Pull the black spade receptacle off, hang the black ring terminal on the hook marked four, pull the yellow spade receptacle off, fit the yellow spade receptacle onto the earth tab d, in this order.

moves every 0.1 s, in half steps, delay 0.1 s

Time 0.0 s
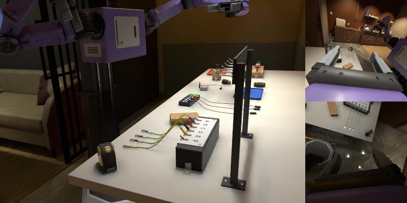C517 R440495461532590471499470405094e364504489 L575482530435507425424498565094e556462633

hold
R507504495500502498500
R520510486502502496500
R541524470503506492500
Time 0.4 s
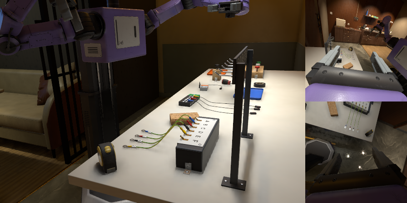C517 R440495461533590471499470405094e364504489 L575482530435507425424498565094e556462633

R563538454505508488500
R582550442508512485500
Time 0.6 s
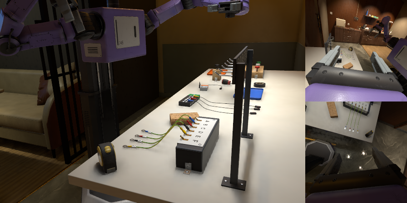C517 R443496459534590471497471404094e365505487 L575482530435507425424498565094e556462633

R595558435508512483500
R601564434508514483500
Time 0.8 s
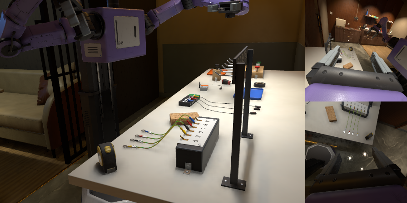C517 R449500454536589472493473404094e368506484 L575482530435507425424498565094e556462633

R603570434508514483500
R603572438508514481500
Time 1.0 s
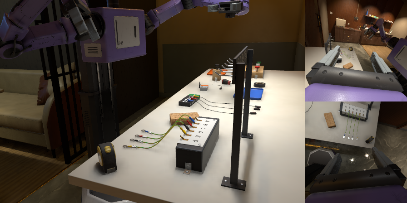C517 R459506447540588473487476404094e372507478 L575482530435507425424498565094e556462633

R603576440506514481460
R602578444506514481460
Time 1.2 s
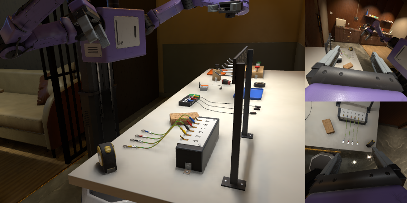C517 R465511443542587474484479404094e374507476 L575482530435507425424498565094e556462633

R602580446506514481460
R602582450506512482460
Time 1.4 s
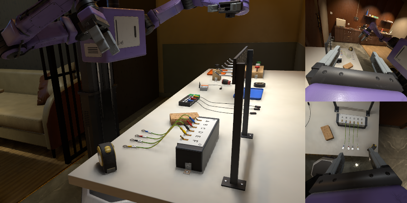C517 R474517439545585474479482404058e376507473 L575482530435507425424498565094e556462633

R599584454506512482500
R599588458506512482500
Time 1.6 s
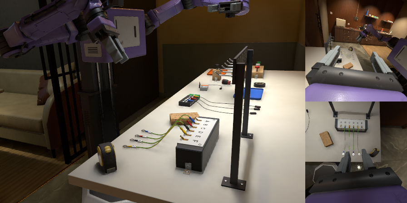C517 R482524434548584474474485404020e380506470 L575482530435507425424498565094e556462633

R599590460506512482500
R596592462506512482500
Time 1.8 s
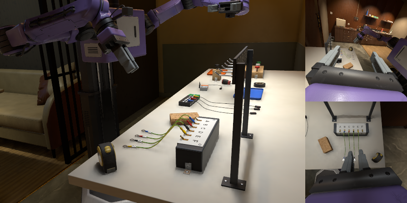C517 R493533430552582474470489405018e386503465 L575482530435507425424498565094e556462633

R596594466506510484500
R592596469506510484500
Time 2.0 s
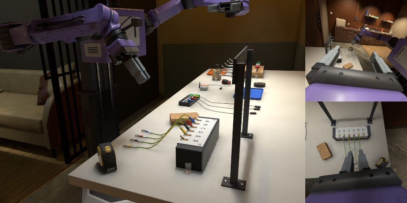C517 R501540427554580474466492406018e391499461 L575482530435507425424498565094e556462633

R589594473506510484500
R574582479505508486500
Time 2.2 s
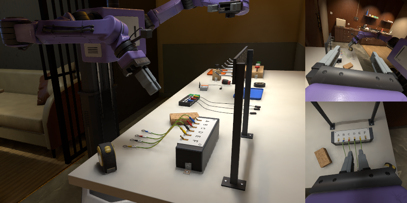C517 R506546425556579474464494407018e394497459 L575482530435507425424498565094e556462633

R558562486503506490500
R537540492
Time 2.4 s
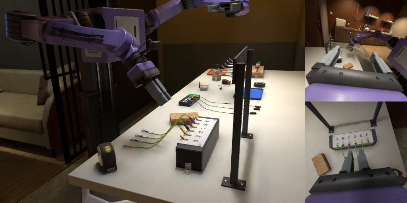C517 R515555422558577473461498408018e404492455 L576482530435507425424498565094e556462633

R519518496500502496500
hold
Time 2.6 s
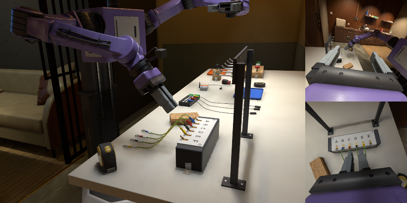C517 R517558422559576473460499408018e406491454 L576482530435507425424498565094e556462633

R500500500
hold
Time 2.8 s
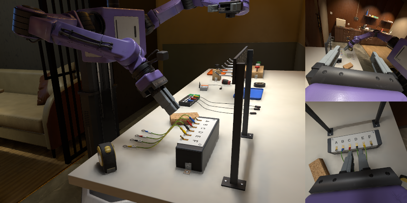C517 R518559422560576473460499408018e407491454 L576482530435507425424498565094e556462633

hold
R513510493e513502495
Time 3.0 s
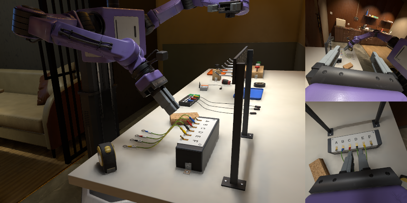C517 R518559422560576473460499408018e407491454 L575482530435507425424498565094e556462633

R526520485500502498500
R541538476502502498500
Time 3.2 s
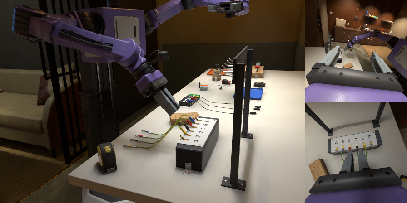C517 R519560421560576473460499408018e408491454 L575482530435507425424498565094e556462633

R549546473
R545544476
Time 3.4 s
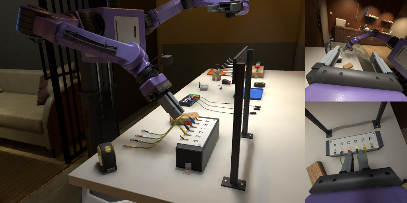C517 R523564419560575473459500409018e415491452 L575482530435507425424498565094e556462633

R534534485
R517518492
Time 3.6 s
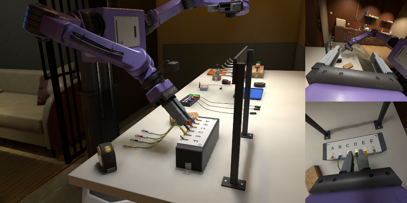C517 R527567417560576473459500409018e420491451 L576482530435507425424498565094e556462633

hold
hold
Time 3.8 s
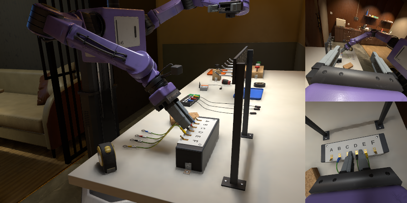C517 R528568417560575473459500409018e421491451 L576482530435507425424498565094e556462633

R500500500500500500482
hold
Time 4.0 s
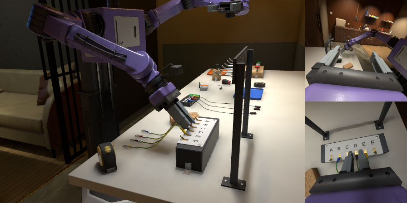C517 R527568417560575473459500409017e421491451 L575482530435507425424498565094e556462633

hold
hold
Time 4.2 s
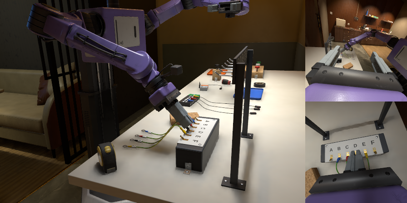C517 R527568417560575473459500409004e421491451 L575482530435507425424498565094e556462633

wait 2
R492494497506492497500
R484488496513488493500
R484486500506494497500
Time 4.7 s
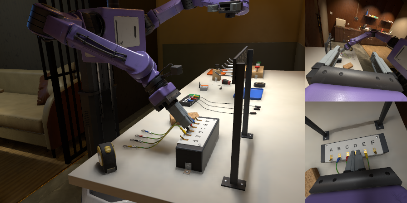C517 R527568417560575474460501408004e421491451 L575482530435507425424498565094e556462633

R487486505494508503500
R491486509481518508500
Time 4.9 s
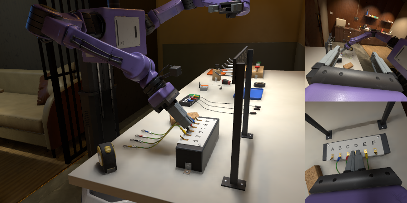C517 R527568417563575480464506407004e419491451 L576483530435507425424498565094e556462633

R491486511479522508500
R489486509492510503500 L492496503
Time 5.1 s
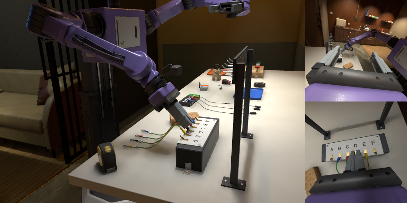C517 R527568417560575474459501409004e420490451 L576482530435507424424498565094e556462633

R485486505506494499500
R484486500519482494500 L493496505
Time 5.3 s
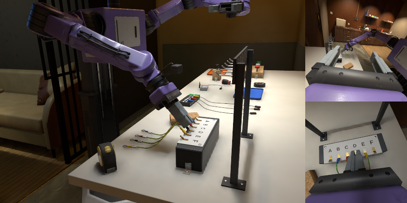C517 R527568417558575467455495411004e421490451 L576483529435507425424498565094e556462633

R484486496519480492500 L493496507
R486486501506492497500
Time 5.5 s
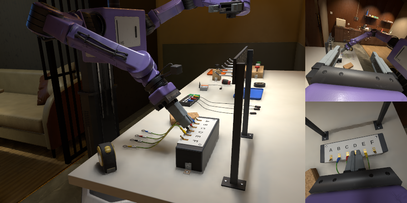C517 R527568417560575474459501409004e420490451 L576483529435507425424498565094e556462633

R487486505492508503500 L493496507
R491486509481520510500
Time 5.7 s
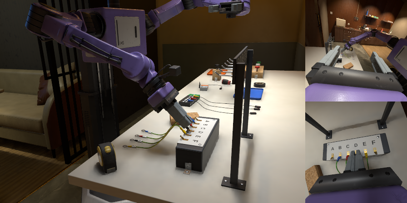C517 R527568417563575480464506407004e419490451 L576483530435507425424498565094e556462633

R493486513481522510500
R491486509494508503500
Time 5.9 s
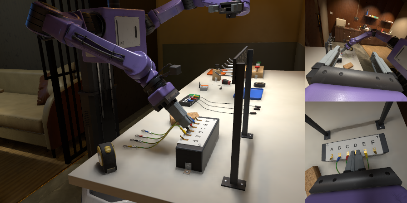C517 R527568417560575473459500409004e420489451 L576483530435507425424498565094e556462633

R487486505506494497500
R484486498519482492500
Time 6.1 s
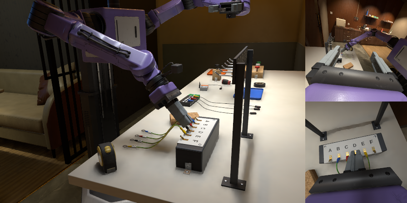C517 R527568417557575468455496411004e421489451 L576483530435507425424498565094e556462633

R482486496519482492500
R484486498506492497500e492492501
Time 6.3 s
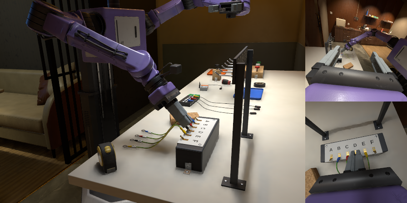C517 R527568417560575474459501409004e420489451 L576483530435507425424498565094e556462633

R487486505492508503500
R491486509481518508500
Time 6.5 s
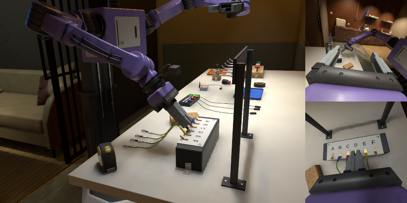C517 R527568417563575480464506407004e420489451 L576483530435507425424498565094e556462633

R493486513481522510500
R491486509492508503500
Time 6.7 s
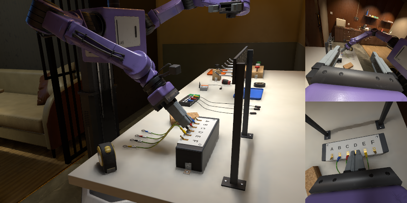C517 R527567417559575471458499409004e422487451 L576483530435507425424498565094e556462633

R487486505506494497500
R486486499517482492500
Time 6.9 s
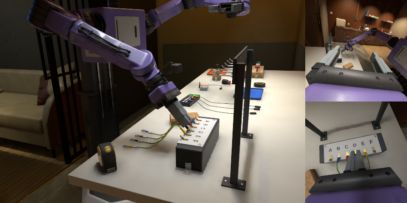C517 R527567417557575468455496411004e422486451 L576483530435507425424498565094e556462633

R482486496519482492500
R486486499506494497500e490488503
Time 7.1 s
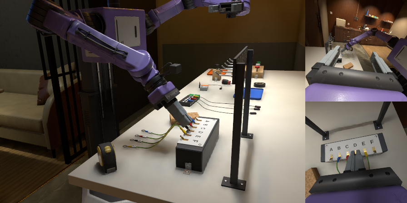C517 R527567417561575476461502408004e421487451 L576483530435507425424498565094e556462633

R487486505494508503500
R491486509481518508500
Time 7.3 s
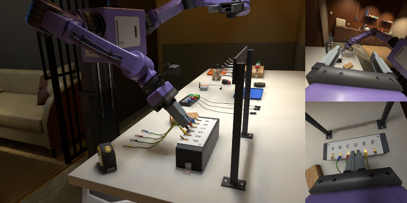C517 R527567417563575479463505407004e421486452 L576483530435507425424498565094e556462633

R493486513481520510500
R493490507492508503500
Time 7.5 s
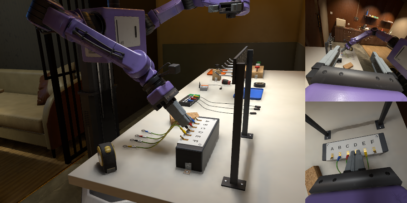C517 R526567417560575474459501409004e422484452 L576482530435507425424498565094e556462633

R496498498506494497500
R495502487517482494500
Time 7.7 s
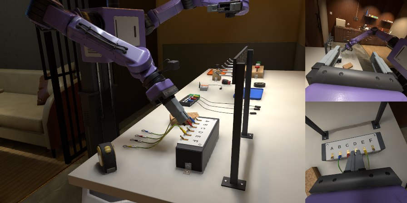C517 R525565418558575468455496411004e421483452 L575482531435507425424498566094e556462633

R497500488519480492500
R501496494507492495500e508488501 L500498502
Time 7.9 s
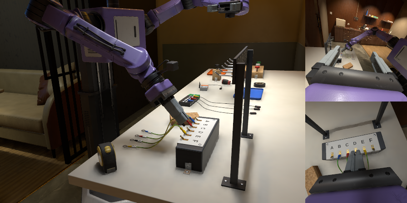C517 R524566418559576473459500409004e421483452 L575482530435507425424498565094e556462633

R504496504494504499500
R503496508490510503500 L500498502
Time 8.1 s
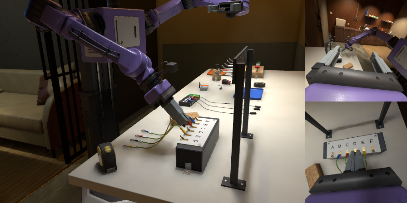C517 R524566416562576479463505407004e421484452 L575482530435507425424498565094e556462633

R502496504e514478503
R500498500
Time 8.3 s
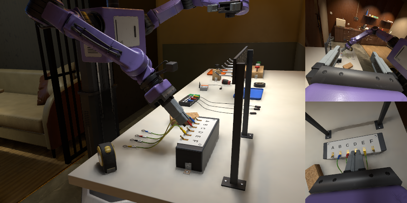C517 R525565418561575474460501408004e423480452 L575482531435507425424498565094e556462633

hold
hold
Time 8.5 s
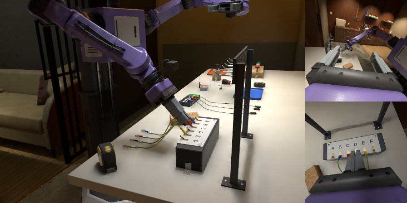C517 R525565417560575473459500409004e423480452 L576482531435507425424498565094e556462633

hold
R503488490
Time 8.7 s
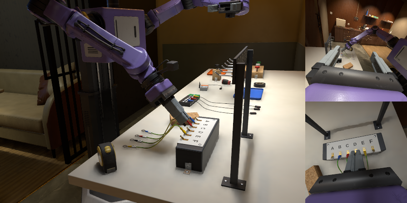C517 R525565417560575473459500409004e424480452 L575482530435507425424498565094e556462633

R506482479
R517492470
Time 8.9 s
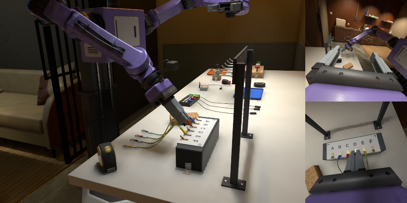C517 R525565417560575473459500409004e424479452 L575482530435507425424498565094e556462633

R527510469
R533524475
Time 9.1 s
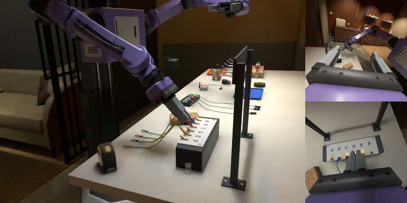C517 R526564414560575473459500409004e427479452 L575482530435507425424498565094e556462633

R532526483
R521520490
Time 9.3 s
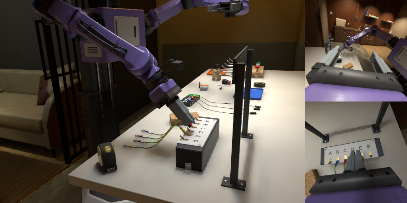C517 R529565412560575473459500409004e429480452 L575482530435507425424498565094e556462633

R509512495500500500514
hold
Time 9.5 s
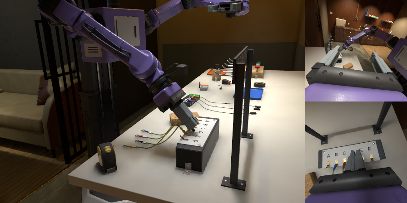C517 R531568411560575473459500409004e433481452 L576482530435507425424498565094e556462633

R498500500
R498498500
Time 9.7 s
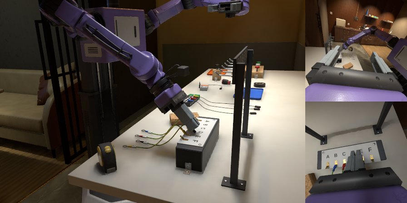C517 R531568411560575474459500409004e433481452 L575482530435507425424498565094e556462633

hold
hold
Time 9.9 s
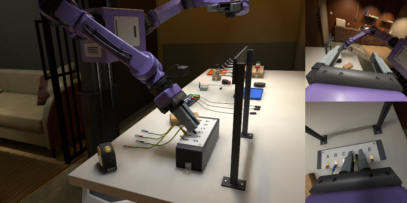C517 R531568411560575473459500409018e433481452 L575482530435507425424498565094e556462633

hold
hold
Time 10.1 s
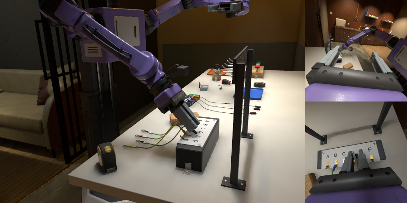C517 R531568411560575473459500409018e432481452 L575482530435507425424498565094e556462633

hold
R494488503496498500500 L500500500
R483474508492492501500
R466448517483480506500
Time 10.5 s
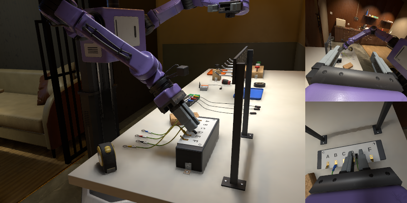C517 R531568411560575473459500409018e432481452 L575482530435507425424498565094e556462633

R451430523473466513500
R443434528458448520500
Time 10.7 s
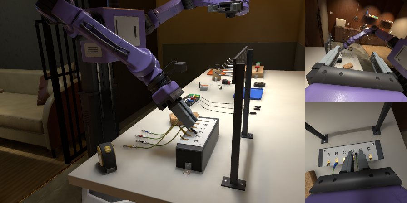C517 R529565412560575473463496407018e429479452 L576482530435507425424498565094e556462633

R443450530445432527500
R449474531437422530500
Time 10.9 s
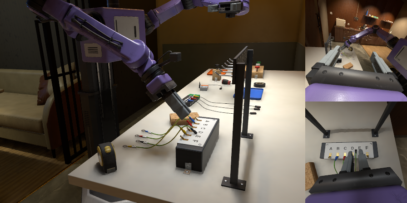C517 R524558414560575472474485404018e421477453 L575482530435507425424498565094e556462633

R455486528434418532500
R457496526432416531500e462480514
